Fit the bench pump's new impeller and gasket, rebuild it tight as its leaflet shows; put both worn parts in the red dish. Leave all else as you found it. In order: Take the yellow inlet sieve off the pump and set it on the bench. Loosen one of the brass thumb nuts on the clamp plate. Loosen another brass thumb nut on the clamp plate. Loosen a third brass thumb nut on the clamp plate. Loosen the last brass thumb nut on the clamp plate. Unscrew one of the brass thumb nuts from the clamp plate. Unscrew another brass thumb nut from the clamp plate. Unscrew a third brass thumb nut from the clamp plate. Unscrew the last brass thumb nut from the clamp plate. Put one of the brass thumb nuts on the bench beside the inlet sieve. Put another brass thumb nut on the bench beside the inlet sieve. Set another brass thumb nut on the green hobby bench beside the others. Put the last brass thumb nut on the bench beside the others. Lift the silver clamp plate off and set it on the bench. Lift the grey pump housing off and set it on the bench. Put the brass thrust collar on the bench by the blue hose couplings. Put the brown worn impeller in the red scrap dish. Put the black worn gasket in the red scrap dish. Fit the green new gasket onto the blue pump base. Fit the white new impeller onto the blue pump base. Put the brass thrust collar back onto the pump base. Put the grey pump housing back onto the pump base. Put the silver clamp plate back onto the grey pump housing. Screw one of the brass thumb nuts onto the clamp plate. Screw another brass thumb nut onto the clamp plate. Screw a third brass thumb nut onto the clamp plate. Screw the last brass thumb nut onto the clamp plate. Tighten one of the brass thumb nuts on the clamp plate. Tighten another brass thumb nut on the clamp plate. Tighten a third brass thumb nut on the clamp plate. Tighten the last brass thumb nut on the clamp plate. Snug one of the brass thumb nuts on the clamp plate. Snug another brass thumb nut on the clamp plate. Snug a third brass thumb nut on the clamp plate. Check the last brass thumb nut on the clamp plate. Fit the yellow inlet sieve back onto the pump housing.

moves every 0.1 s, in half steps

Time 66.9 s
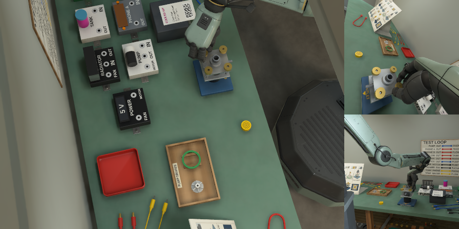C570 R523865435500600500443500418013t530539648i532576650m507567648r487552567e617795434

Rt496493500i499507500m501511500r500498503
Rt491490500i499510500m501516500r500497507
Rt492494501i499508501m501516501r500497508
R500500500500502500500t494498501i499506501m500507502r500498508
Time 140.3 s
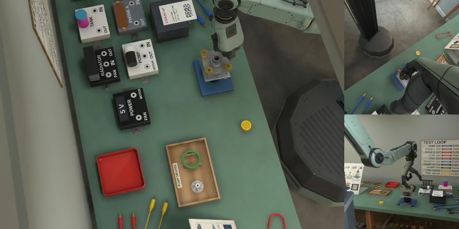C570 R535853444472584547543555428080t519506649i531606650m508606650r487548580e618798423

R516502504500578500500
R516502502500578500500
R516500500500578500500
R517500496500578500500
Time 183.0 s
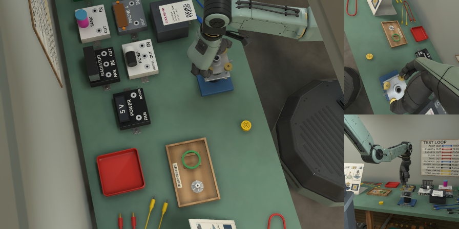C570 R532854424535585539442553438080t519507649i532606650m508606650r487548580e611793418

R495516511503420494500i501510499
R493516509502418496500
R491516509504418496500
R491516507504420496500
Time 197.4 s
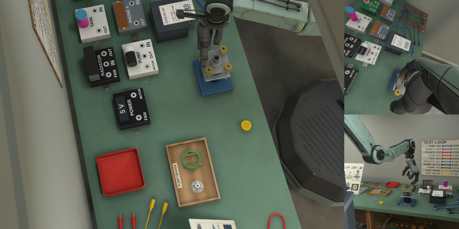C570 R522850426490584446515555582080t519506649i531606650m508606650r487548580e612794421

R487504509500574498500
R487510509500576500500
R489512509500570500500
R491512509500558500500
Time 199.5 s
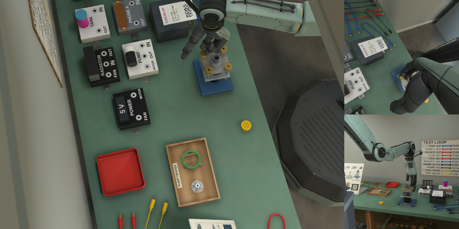C570 R517855429457584467567554551080t519506649i531605650m508606650r487548580e609792420

R502520496500468500500
R507512489500440500500
R510510487498426500500i500503500
R511510489498424500500i500504501
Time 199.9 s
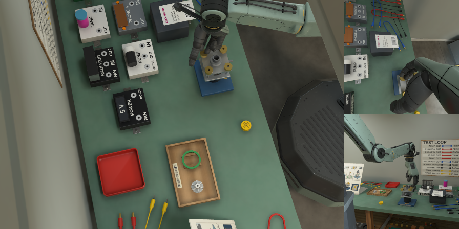C570 R520855427476585452538553576078t519506649i530602649m508604650r487548580e610792420

R513510489498424502500i500505501
R515510490498424502500i501506501
R515510494498424500500i501507500m500502500
R517512496496424498500i501508500
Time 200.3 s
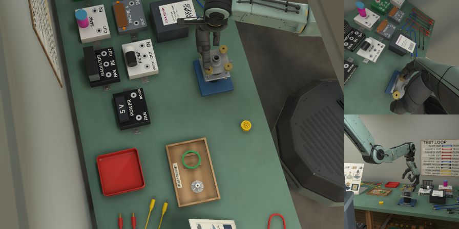C570 R524855426506585448490553584078t519507649i530602650m508606650r487548580e612794421

R517512496496424498500
R516512500496424500500i501509499
R518512502496424498500
R518512504496424498500i502510499
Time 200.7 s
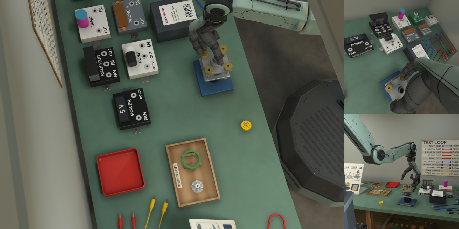C570 R528855428534585460446553565080t519507649i530604650m508606650r487548580e613794422

R515512506496424498500m500499500
R515512508496424496500m500499500
R513512510498424496500i502509500
R511512511498424496500i502509500
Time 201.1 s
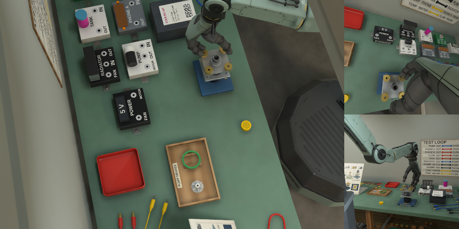C570 R531855431551585486419553525079t519507649i530604650m508606650r487548580e612794423

R511512511496424496500
R511514513498424496500i502510499
R507514513498422496500
R504514515499422494500
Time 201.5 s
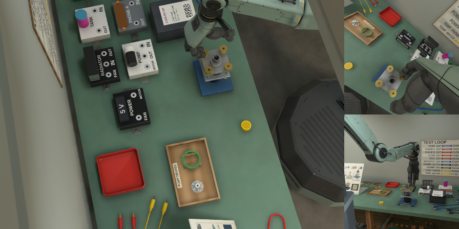C570 R531855436550585516419553475080t519507649i531605650m508606650r487548580e610792424

R502514514501422494500
R500514514501422494500
R498514514501420494500
R496514514503420494500
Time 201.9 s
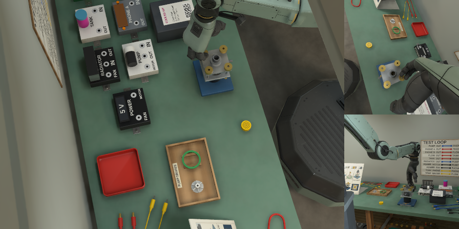C570 R529855439532585542447553434080t519507649i531606650m508606650r487548580e607789425

R495514511502422496500
R493514511502422496500
R491514511504422496500
R487514507504420496500
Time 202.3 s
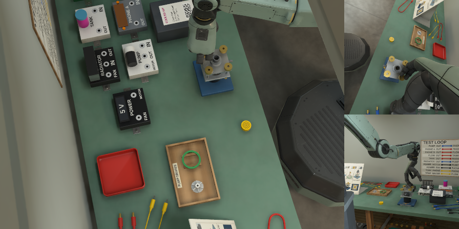C570 R525855441502585553494553416080t519507649i531607650m508606650r487548580e605787424

R487514505504418496500i501508500
R487514505504420496500
R486514500504420498500
R486516498504422500500
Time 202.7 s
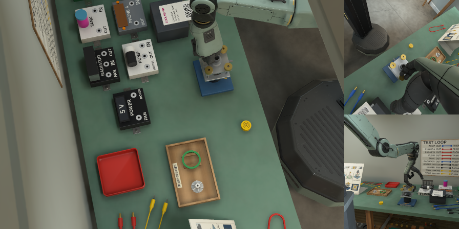C570 R520855441471585545544553428081t519507649i531607650m508606650r487548580e603786423

R488516497504422500500i501507500
R489516495504422500500
R487516492504422500500
R491508495504446502500i502507500
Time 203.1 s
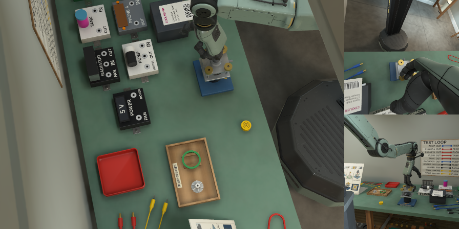C570 R517854438452585523576553463081t519507649i530607650m508605650r487548580e603786422

R494498499504478502500
R498496502i502505499
R500498502i501503499
Ri500499499
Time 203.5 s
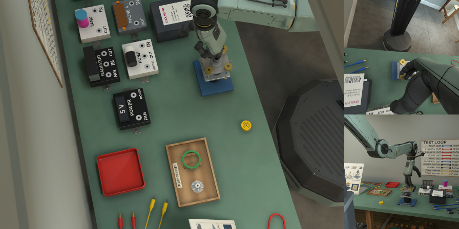C570 R516854438450584521577554467083t519507649i532612650m508605650r487548580e604787421

Ri499495500
Ri499494500
R502500502500524500500
R507502509500556500500
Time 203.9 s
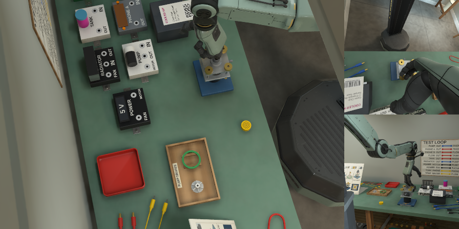C570 R517854438452584525575554462080t519506649i531606650m508605650r487548580e604787421

R511502511500574500500
R513502510500578500500
R513500508500578500500
R515500506500580502500
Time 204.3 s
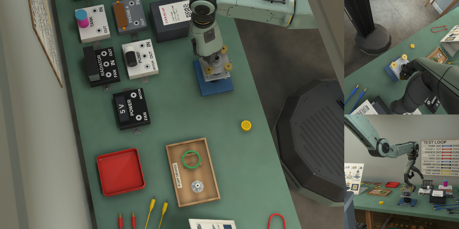C570 R521854442478584550535555424080t519506649i531606650m508605650r487548580e603786423

R516500504500578502500
R516500500500578500500
R516500498500578500500
R515500496500578500500
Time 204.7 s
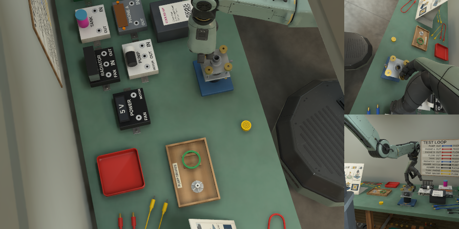C570 R525854442506584555491555417080t519506649i531606650m508605650r487548580e605787424

R515500494500578500500
R515500492500578500500
R513502489500578500500
R510500487500578500500
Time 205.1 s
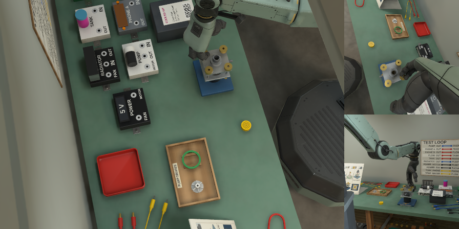C570 R530854439540584538440555442080t519506649i531606650m508605650r487548580e607789425

R508500487500578502500
R506500487500576500500
R504500484500576500500
R502500484502576500500
